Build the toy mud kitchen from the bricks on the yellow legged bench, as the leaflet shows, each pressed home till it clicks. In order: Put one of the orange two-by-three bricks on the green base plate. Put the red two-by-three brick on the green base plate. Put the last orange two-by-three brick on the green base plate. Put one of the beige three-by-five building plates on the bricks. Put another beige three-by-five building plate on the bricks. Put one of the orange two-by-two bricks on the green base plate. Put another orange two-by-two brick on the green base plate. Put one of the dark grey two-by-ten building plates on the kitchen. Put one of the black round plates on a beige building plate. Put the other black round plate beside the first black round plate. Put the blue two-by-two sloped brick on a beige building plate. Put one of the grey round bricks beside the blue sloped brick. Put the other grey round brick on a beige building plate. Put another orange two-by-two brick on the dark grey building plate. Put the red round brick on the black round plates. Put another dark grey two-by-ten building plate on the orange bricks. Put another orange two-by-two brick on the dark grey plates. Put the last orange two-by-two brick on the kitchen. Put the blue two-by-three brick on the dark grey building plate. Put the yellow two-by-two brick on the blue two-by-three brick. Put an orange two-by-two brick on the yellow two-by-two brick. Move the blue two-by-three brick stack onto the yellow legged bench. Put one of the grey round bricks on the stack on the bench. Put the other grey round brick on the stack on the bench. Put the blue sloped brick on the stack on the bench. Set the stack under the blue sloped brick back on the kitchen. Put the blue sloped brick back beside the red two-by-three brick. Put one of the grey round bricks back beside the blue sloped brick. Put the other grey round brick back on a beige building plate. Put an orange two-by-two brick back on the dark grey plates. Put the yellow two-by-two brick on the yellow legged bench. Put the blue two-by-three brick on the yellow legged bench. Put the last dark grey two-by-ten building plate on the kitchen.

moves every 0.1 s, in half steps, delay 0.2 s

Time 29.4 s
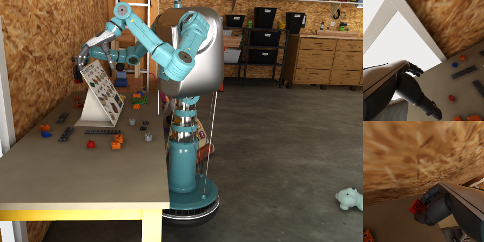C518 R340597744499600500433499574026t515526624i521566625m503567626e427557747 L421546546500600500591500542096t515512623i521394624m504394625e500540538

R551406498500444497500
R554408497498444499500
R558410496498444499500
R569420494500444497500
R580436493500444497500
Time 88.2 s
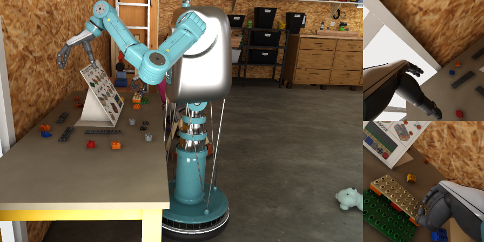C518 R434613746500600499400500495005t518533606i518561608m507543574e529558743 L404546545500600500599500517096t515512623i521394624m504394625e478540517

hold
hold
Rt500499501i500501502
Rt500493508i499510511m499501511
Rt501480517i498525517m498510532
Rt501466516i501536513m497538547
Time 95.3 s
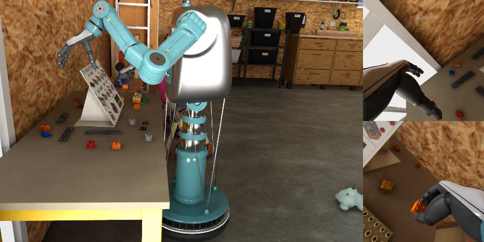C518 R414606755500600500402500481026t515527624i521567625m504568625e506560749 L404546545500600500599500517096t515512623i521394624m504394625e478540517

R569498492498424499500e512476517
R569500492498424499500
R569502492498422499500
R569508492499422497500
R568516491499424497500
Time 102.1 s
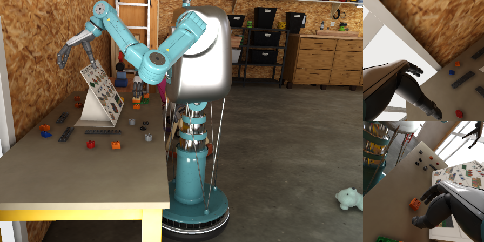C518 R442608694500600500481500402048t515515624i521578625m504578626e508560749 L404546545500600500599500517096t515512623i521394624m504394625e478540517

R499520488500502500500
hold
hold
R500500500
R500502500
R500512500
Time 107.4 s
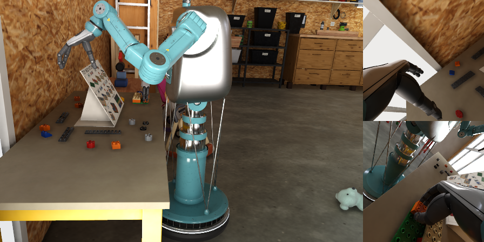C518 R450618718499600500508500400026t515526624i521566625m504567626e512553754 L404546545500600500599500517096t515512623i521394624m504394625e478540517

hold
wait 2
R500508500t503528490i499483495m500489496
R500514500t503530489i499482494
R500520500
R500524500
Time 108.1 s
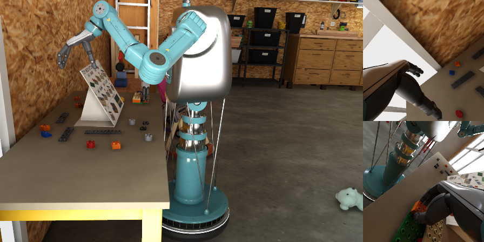C518 R450619718499600500508500400025t515526624i521566625m504566626e512553754 L404546545500600500599500517096t515512623i521394624m504394625e478540517

Ri499482494m501489496
R500518500
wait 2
R500508500t501516496i499491497m500495498
R500500500t500501500i500500501m499500500
R500500500t500499500i500501500m500501500
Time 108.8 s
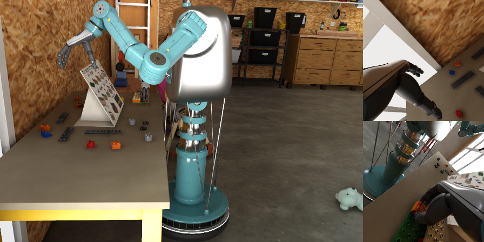C518 R450620718499600500508500400025t515525624i522566625m504566625e512554754 L405546545500600500599500517096t515512623i521394624m504394625e478540517

Rt500499500i500501500m500501500
Rt500499500i500502500m500502500
Rt500498500i500503500m500503500
Rt500495500i500506500m500506500
R500498500
R500482500t500498500
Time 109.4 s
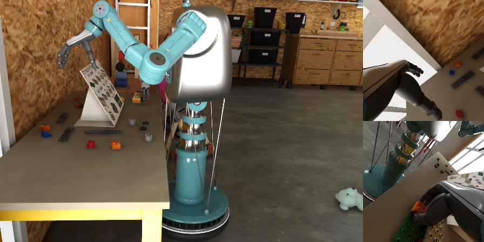C518 R450620718499600500508500400032t515522624i521569625m504569625e512554754 L404546545500600500599500517096t515512623i521394624m504394625e478540517

R499464497
R482450486m500501500
R466448469
R448466455
R441488447
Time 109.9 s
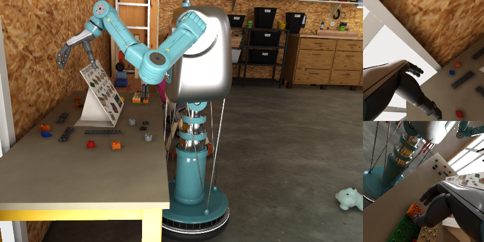C518 R449613716499600500507500400040t515519624i521574625m504574625e511552756 L404546545500600500599500517096t515512623i521394624m504394625e478540517

R448502455
R464504468
R481504483
hold
hold
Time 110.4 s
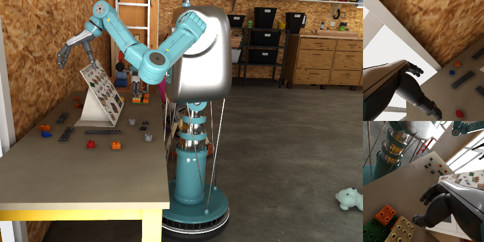C518 R436609705500600500508500400040t515519624i521574625m504575625e497557752 L404546545500600500599500517096t515512623i521394624m504394625e478540517

hold
B500503499
B500511495
B500522489
B500534484
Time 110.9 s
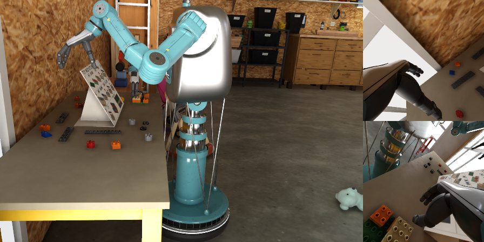C518 R436610704499600500507500400040t515519624i521574625m504575625e497557751 L404546545500600499599500516096t515512623i521394624m504394625e478540516

B500544479
B500553475
B501559472
B501563470
B501564469
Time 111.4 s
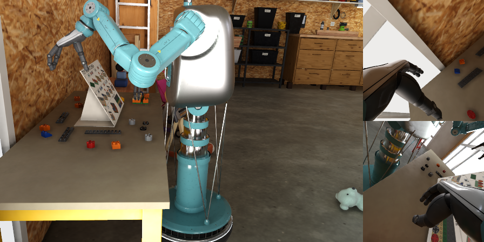C518 R442610688499600500500500400040t515519624i521574625m504575625e506557733 L399546531500600499600500509096t515512623i521394624m504394625e471540500

B501564469
B501561470
B501557472
B500550476
R500500502 B500541480
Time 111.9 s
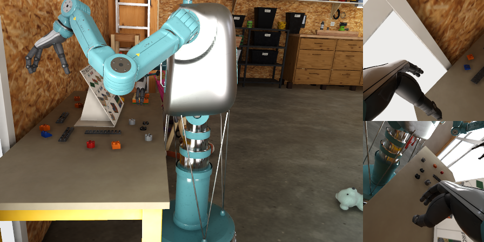C518 R450609662499600500488500401040t515519624i521574625m504575625e518557700 L389546511500600500600500497096t515512623i521394624m504394625e457540472

B500531485
B500520490
B500508496
hold
hold
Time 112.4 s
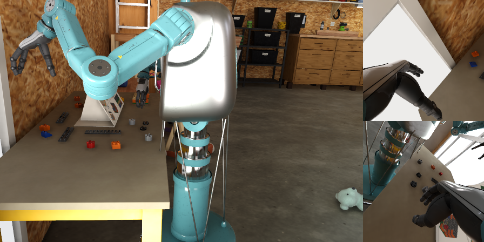C518 R453609648499600500482500402040t515519624i521574625m504575625e524557679 L383546501500600500600500491096t515512623i521394624m504394625e447540456

hold
hold
hold
hold
hold
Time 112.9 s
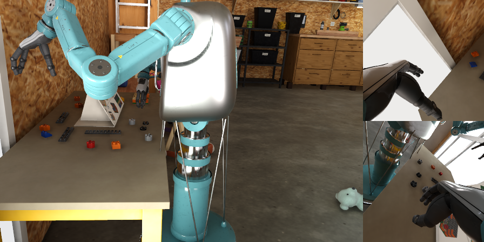C518 R453609649499600500482500402040t515519624i521574625m504575625e524557679 L383546502500600500600500492096t515512623i521394624m504394625e447540456

Rt500498501i499504501m500497498
Rt500489502i498514502m500483489
Rt500478501i496521501m501472471
Rt500474498i495525497m502476461
Rt500480496i496518496m502487466
Rt500489497
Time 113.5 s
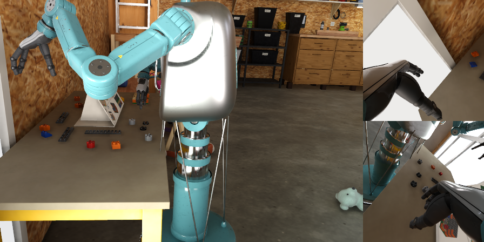C518 R453609649499600500482500402053t515503626i519592627m505551605e524557679 L383546502500600500600500492096t515512623i521394624m504394625e447540456

Ri499504499m500498492
Rm500499494
hold
hold
hold
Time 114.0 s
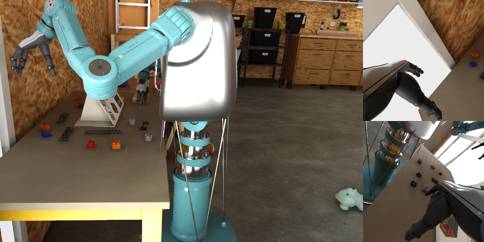C518 R453609649499600500482500402072t515488623i515606623m506543576e524557679 L383546502500600500600500492096t515512623i521394624m504394625e447540456

R495492483500506500500t500507502i500498501
R488484463500512500500t500513502i500492502
R480474440500518500500t500515500i500489502
R477466423500524500500t500512497i500488501
R472462412500528500500t500509492i500494499
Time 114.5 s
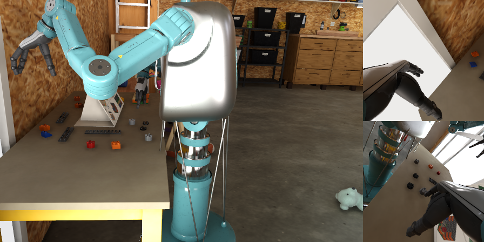C518 R451607644499600500477500403059t515497625i515599626m506543574e524558678 L383546502500600500600500492096t515512623i521394624m504394625e447540456

R471460410500530500500t501511485e472538461
R469458407498532500500t501509485i500495490e466542452
R469460407498532500500t500504491i500490484e459542444
R467464409500530502500t500504495i501490483e448542438
R461468408500530500500t499501500i500495496e441540429
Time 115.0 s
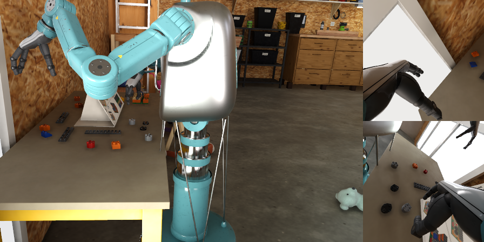C518 R444597620500600500452500412034t516515609i515585621m506543574e517567670 L383546502500600500600500492096t515512623i521394624m504394625e447540456

R452472411498530500500t500510498i500495503m500500498e434534422
R443478415498530502500t500502500i500497498m500501500e433526418
R435490420500530500500t501505498i501496496m500500499e435520416
R428498425500530500500t501497500i500505498m500500501e434508422
R422508434500530500500t500498500i500501498e431494450
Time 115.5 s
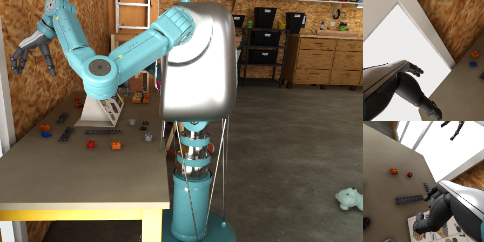C518 R431590597500600500430500429023t516521607i516574610m506544573e501576651 L383546502500600500600500492096t515512623i521394624m504394625e447540456

R417516441500530502500e427480477
R411524450500530502500e423470489
R410530456500530502500t500499500e425464489
R409534460500530502500e428462484
R409538464498530502500e440468461
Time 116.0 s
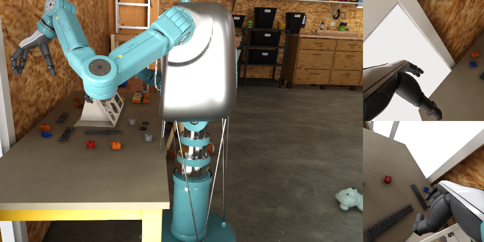C518 R409593581501600501413501451025t516519606i516575607m506543574e481573638 L383546502500600500600500492096t515512623i521394624m504394625e447540456

R410544466498530502500
R417550465498530502500e456472436
R426560469500528502500e452462449
R439566477500526502500e454458460
R461560489500520502500e470468473
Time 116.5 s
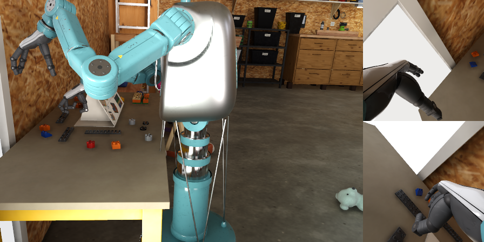C518 R386604570501600500403501476026t516518606i516575607m506543574e465565626 L383546502500600500600500492096t515512623i521394624m504394625e447540456

R484548499498512502500e484484487
R497530504
hold
R500502502500500500500
hold
